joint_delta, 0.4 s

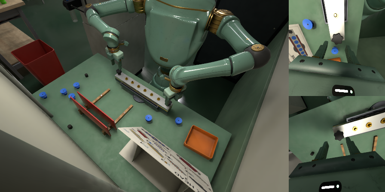R joints 76 59 -81 127 113 -109 114, 367 -241 1008, 1 0 -100, 22 98 0, 56. L joints 103 38 -115 107 -113 81 -74, 439 177 990, 0 0 -100, -88 47 0, 56. Torso joints 397. Base. Camera 910 245 1657, -52 -26 -81, -48 88 2

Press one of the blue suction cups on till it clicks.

R516588528485548494400500 L500569494440512507513500 B500500500
